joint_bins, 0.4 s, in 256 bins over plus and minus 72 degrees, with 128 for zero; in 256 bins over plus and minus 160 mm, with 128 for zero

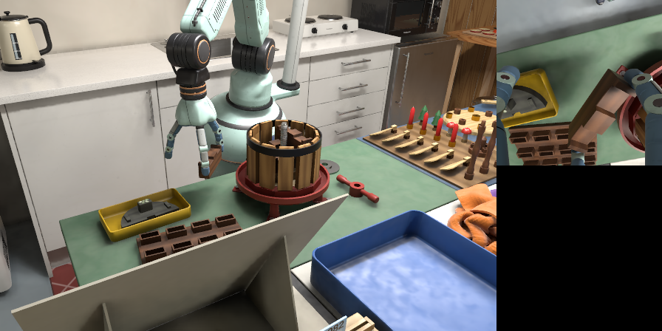R joints 52 23 101 12 52 -103, 301 -377 116, 3 3 -100, 71 70 4, 129, tips 0 -82 147, 60 32 151, -60 32 151. Torso joints 243. Base. Camera 1138 -778 576, -74 48 -47, 54 84 -1

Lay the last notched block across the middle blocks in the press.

118 116 115 124 152 116 205 128 128 128 128 128 128 128 128 128 128 128 128 128
